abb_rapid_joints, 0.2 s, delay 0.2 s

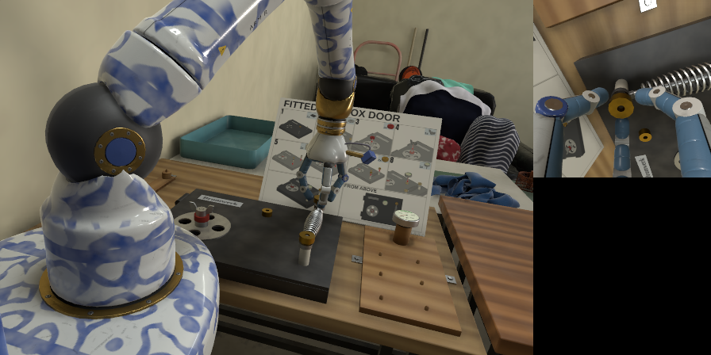R joints 40 40 23 97 -21 47 -140, 511 -194 86, 0 0 -100, -68 73 0, 35, tips 0 -26 146, 22 13 147, -22 13 146. Torso joints 569. Camera -272 -256 414, 91 22 -35, 27 -96 9
MoveAbsJ [40.2,40.2,23.4,97.1,-20.9,46.8,-140.5], vmax, fine, tool0;
g_MoveTo 35.1;
Set_thumb [0.0,-26.0,146.4];
Set_index [21.5,13.1,146.6];
Set_middle [-22.1,12.8,146.3];
Set_torso [569.3];

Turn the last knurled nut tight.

MoveAbsJ [43.9,41.4,28.8,97.2,-26.1,47.9,-160.0], vmax, fine, tool0;
g_MoveTo 35.8;
Set_thumb [0.0,-26.3,146.1];
Set_index [22.5,12.4,146.6];
Set_middle [-22.7,12.6,146.3];
